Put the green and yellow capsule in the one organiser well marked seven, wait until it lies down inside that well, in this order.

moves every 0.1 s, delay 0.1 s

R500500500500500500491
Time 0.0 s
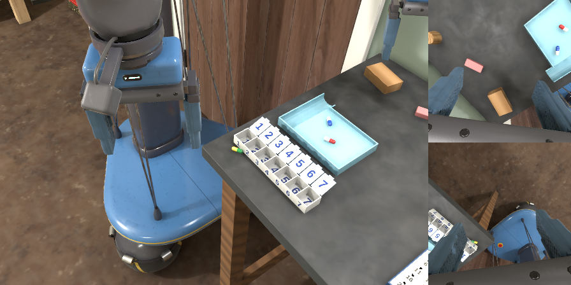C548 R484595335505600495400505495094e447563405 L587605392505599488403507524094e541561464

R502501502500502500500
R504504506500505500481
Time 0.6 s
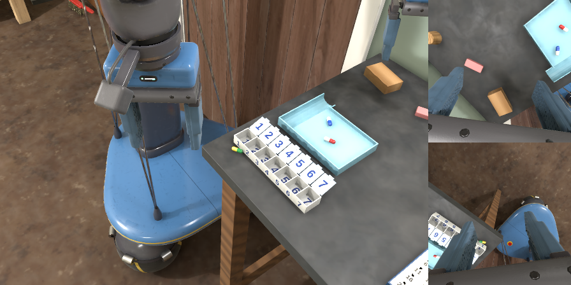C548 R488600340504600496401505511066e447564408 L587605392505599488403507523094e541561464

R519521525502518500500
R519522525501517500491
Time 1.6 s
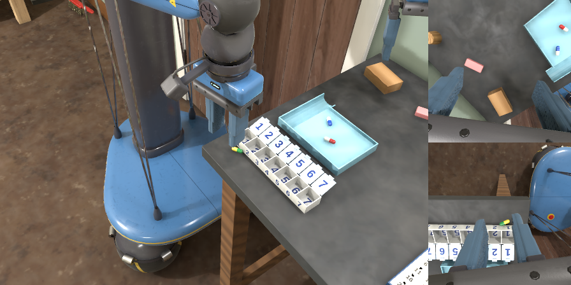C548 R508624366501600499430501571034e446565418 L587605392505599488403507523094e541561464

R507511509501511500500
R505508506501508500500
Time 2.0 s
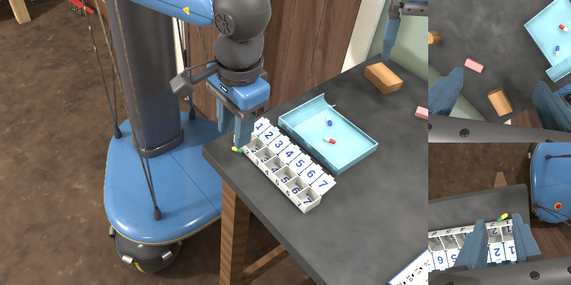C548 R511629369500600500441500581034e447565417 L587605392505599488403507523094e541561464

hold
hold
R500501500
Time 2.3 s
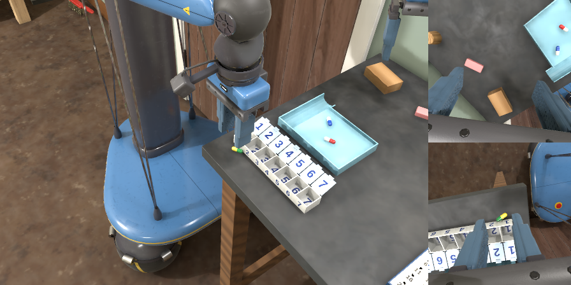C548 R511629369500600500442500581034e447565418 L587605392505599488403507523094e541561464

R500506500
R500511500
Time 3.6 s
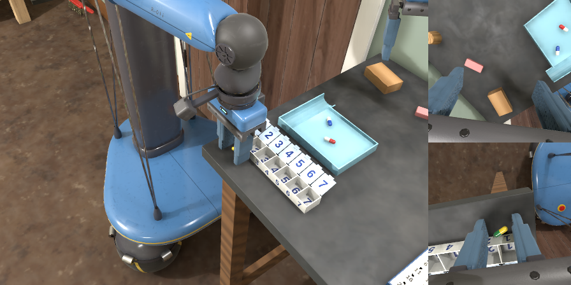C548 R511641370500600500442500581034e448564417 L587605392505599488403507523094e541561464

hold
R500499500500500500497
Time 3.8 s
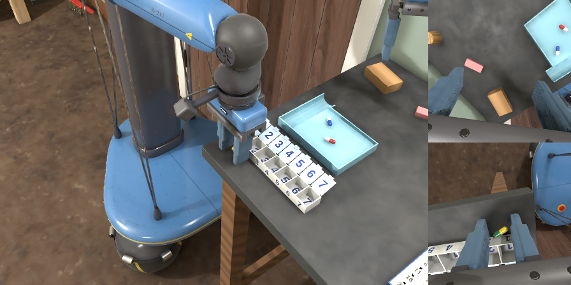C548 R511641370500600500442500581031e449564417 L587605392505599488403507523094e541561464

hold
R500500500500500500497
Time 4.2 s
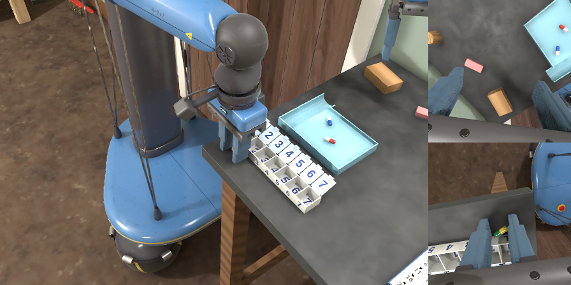C548 R511641370500600500442500581025e449564417 L587605392505599488403507523094e541561464

hold
R499500501500500500497
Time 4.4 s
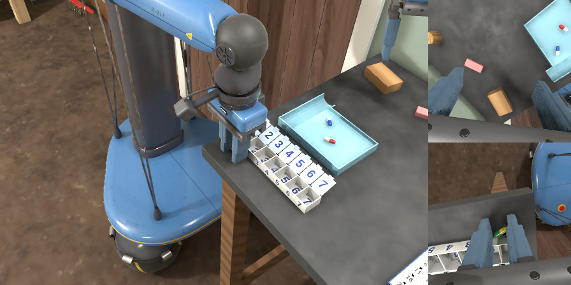C548 R511641370500600500442500581022e449564417 L587605392505599488403507523094e541561464

hold
R500499500500500500497
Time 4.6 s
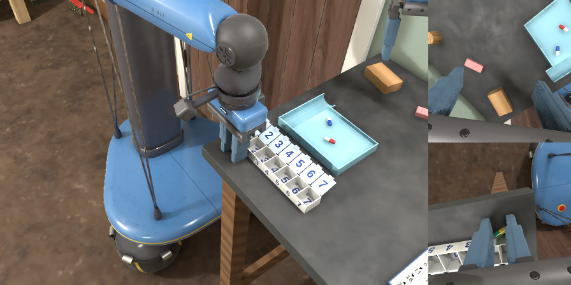C548 R511641370500600500442500581019e448564417 L587605392505599488403507523094e541561464

hold
R500500500500500500497
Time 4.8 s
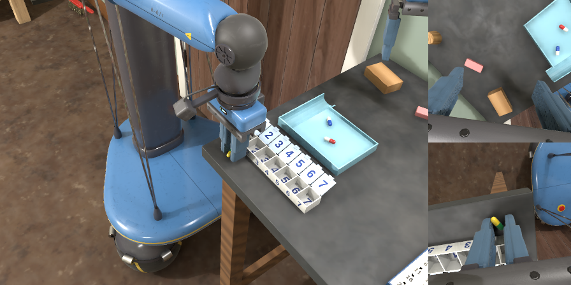C548 R511641370500600500442500581017e448564417 L587605392505599488403507523094e541561464

hold
R500500500500500500497
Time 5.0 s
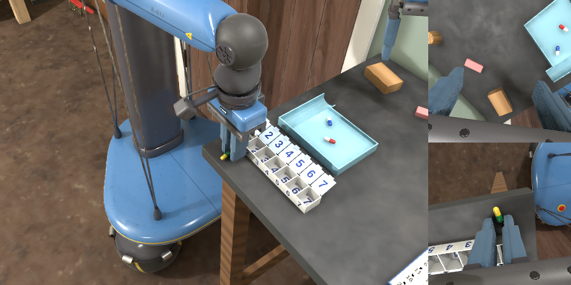C548 R511641370500600500442500581014e448564417 L587605392505599488403507523094e541561464

hold
R500499500500500500497
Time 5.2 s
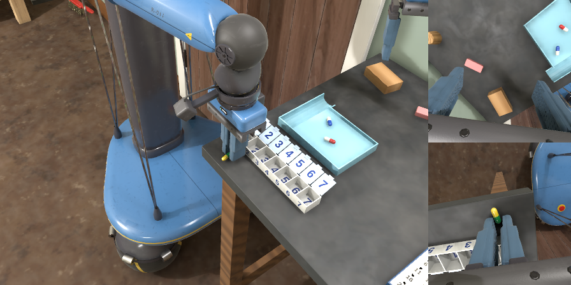C548 R511641370500600500442500581011e448564417 L587605392505599488403507523094e541561464

hold
R500500500500500500497
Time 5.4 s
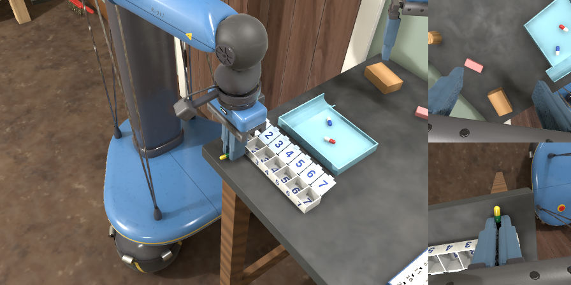C548 R511641370500600500442500581007e449564417 L587605392505599488403507523094e541561464

hold
hold
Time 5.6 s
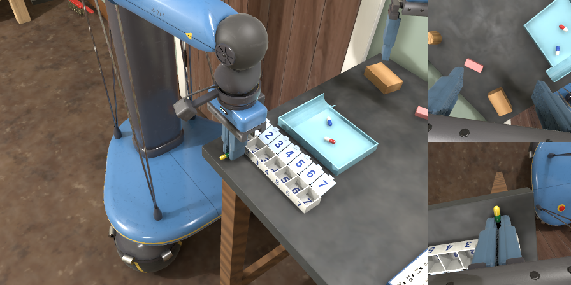C548 R511641370500600500442500581006e449564417 L587605392505599488403507523094e541561464

hold
R500499500500500500514
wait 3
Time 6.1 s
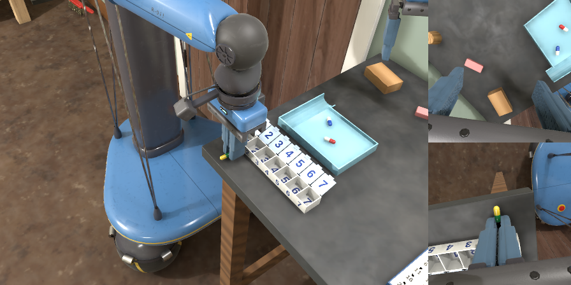C548 R511641370500600500442500581006e449564417 L587605392505599488403507523094e541561464

hold
hold
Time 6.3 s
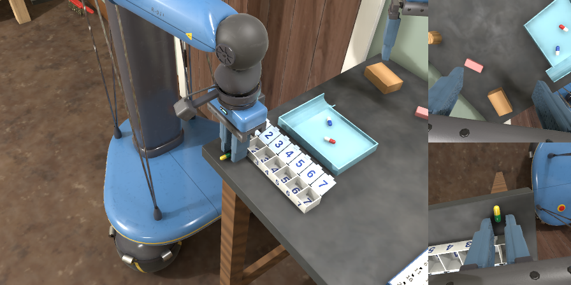C548 R511641370500600500442500581020e449564417 L587605392505599488403507523094e541561464

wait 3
R499498500
R499496500
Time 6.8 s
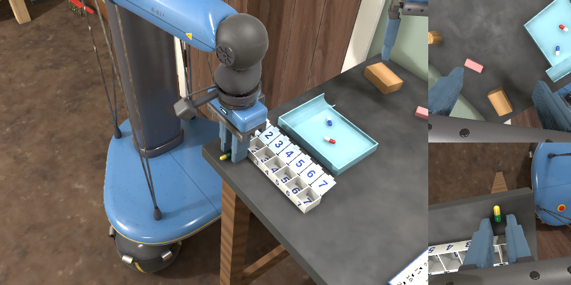C548 R511641370500600500442500581020e449564417 L587605392505599488403507523094e541561464

R498495499
R498493499499498499503
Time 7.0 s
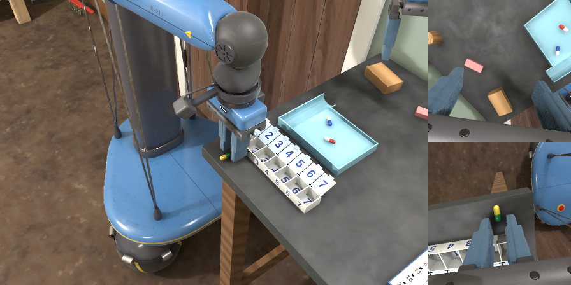C548 R511640370500600500442500581020e448564417 L587605392505599488403507523094e541561464

R498491499498495498500
R498490498495488498504
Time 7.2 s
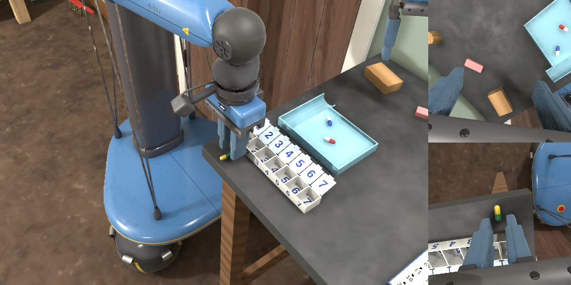C548 R510637370501600499439502579020e447565418 L587605392505599488403507523094e541561464

R498491497492480497500
R498491497489474496503
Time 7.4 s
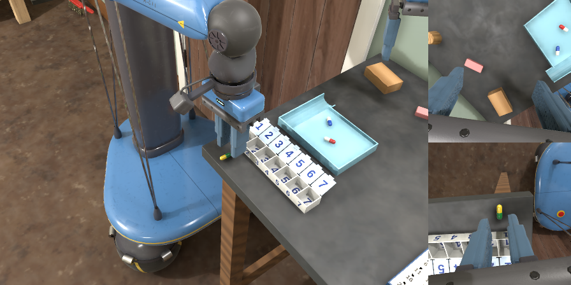C548 R510636369503600495431506572024e445565419 L587605392505599488403507523094e541561464

R498490498487471497500
R497490498486470498500
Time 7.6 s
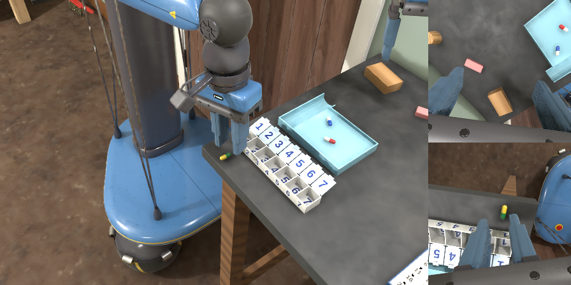C548 R509634368508599487418514555028e442565422 L587605392505599488403507523094e541561464

R496491499486470499500
R496492501485471501504
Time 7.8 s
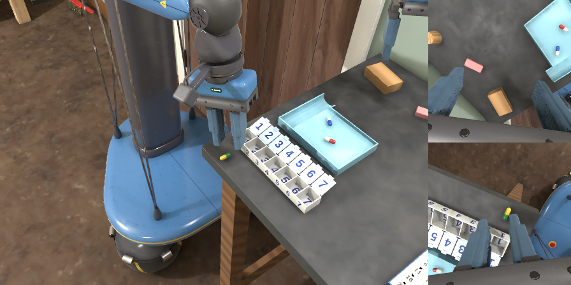C548 R509631368514596477406520527028e435565427 L587605392505599488403507523094e541561464

R495494502484471502500
R495496502483472503500
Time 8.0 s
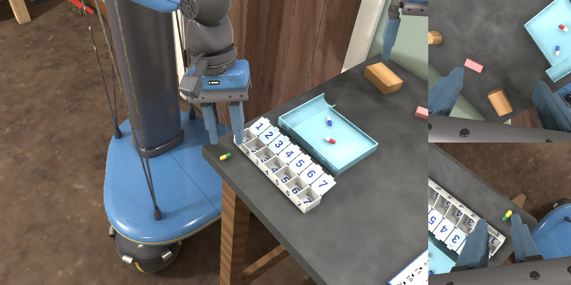C548 R508630368517594470403521509032e432565428 L587605392505599488403507523094e541561464

R495498502482473504500
R496500503483474505500
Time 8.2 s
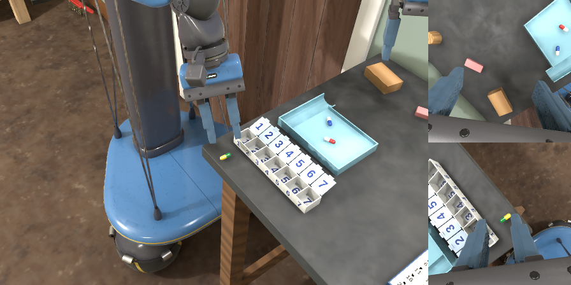C548 R507629369522590462403517485032e427565431 L587605392505599488403507523094e541561464

R497500503484476505500
R498500502486481504500
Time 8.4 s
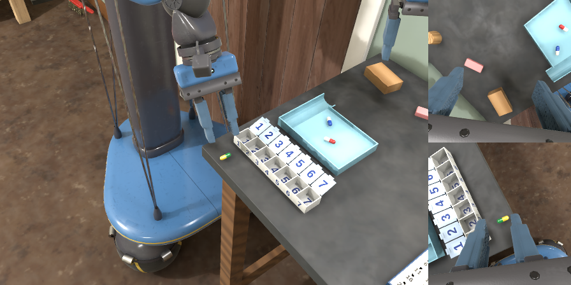C548 R506629370527585454409508460032e421563434 L587605392505599488403507523094e541561464

R499500501490488503500
R499501500494493502500
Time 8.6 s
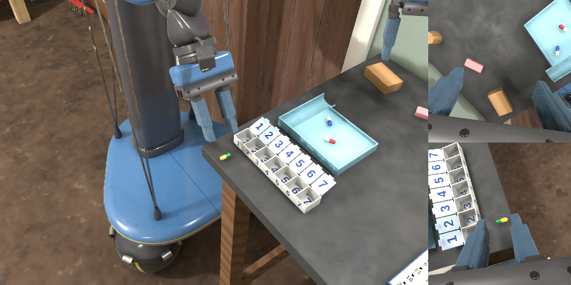C548 R506629370530582450413502451032e419563434 L587605392505599488403507523094e541561464

R500500500
hold
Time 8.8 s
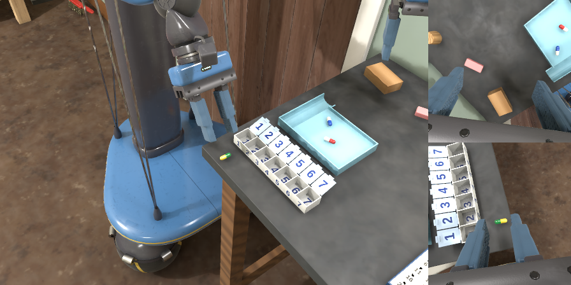C548 R506629370530581449414500448032e418563434 L587605392505599488403507523094e541561464

hold
hold
R501505498
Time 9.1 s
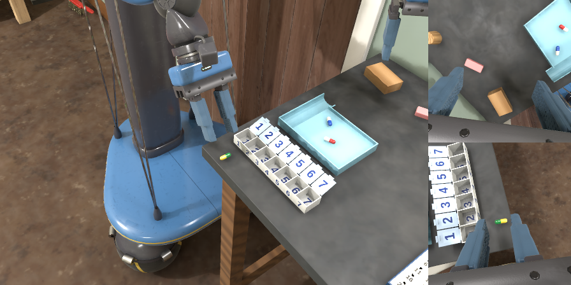C548 R506629370530581449414500448032e418563434 L587605392505599488403507523094e541561464

R502510496
R504514494
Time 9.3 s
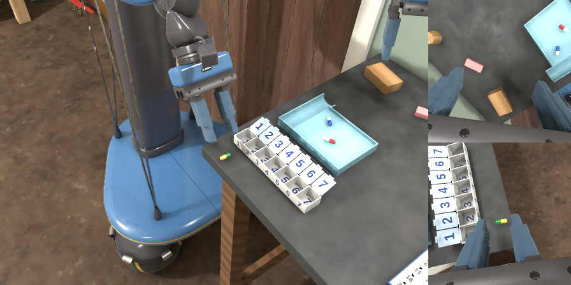C548 R506630370530581450414500449032e419563434 L587605392505599488403507523094e541561464

R505515493
R504513494
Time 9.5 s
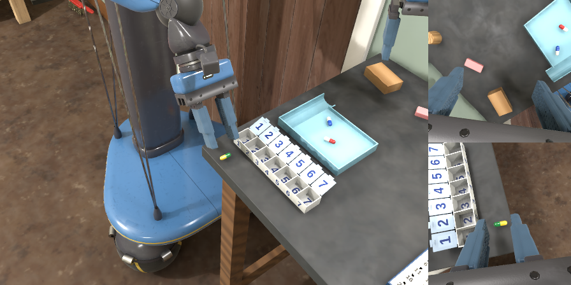C548 R507633368530581449414500449032e421563434 L587605392505599488403507523094e541561464

R504511494
R503508495
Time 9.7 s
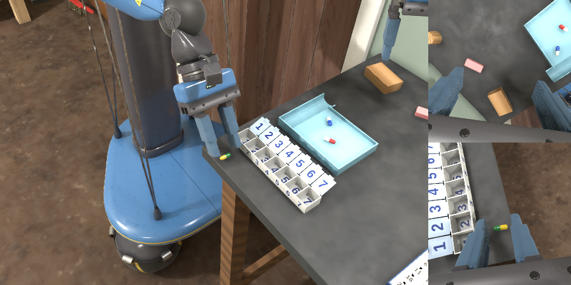C548 R508637367530581450414500449032e423564433 L587605392505599488403507523094e541561464

R502504497
R501501499
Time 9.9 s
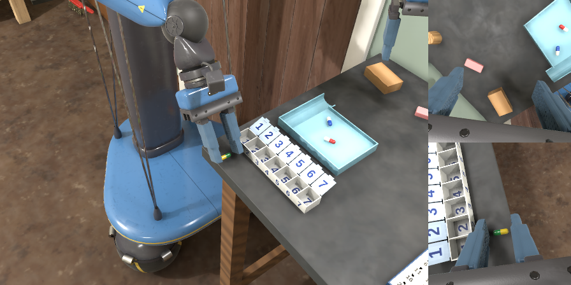C548 R508639365530581450414500449032e425564432 L587605392505599488403507523094e541561464

hold
R500500500500500500487
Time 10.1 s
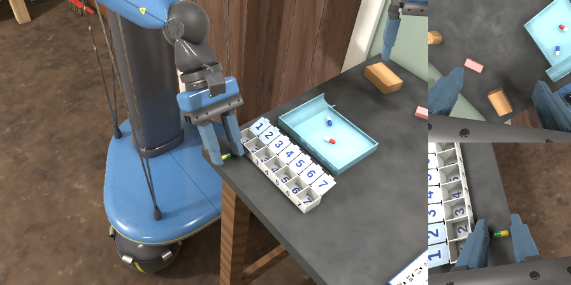C548 R509639365530581450414500449032e425564432 L587605392505599488403507523094e541561464

hold
hold
hold
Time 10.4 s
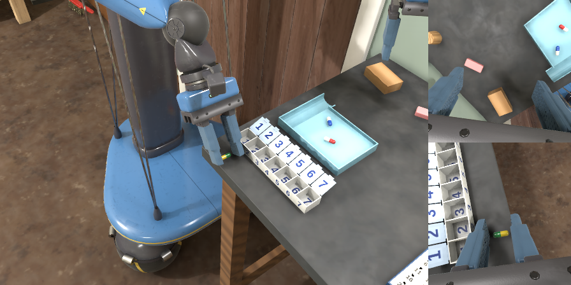C548 R509639365530581449414500449025e425564432 L587605392505599488403507523094e541561464

hold
hold
R499496502
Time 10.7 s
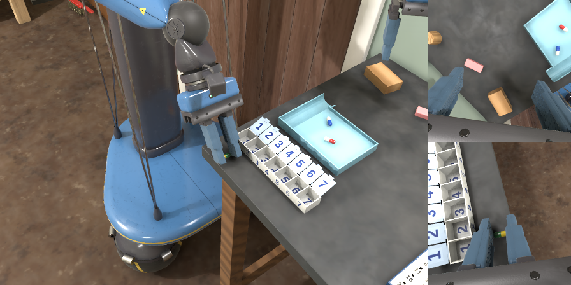C548 R509639365530581450414500449021e425564432 L587605392505599488403507523094e541561464

R498491503
R502486498500501500500
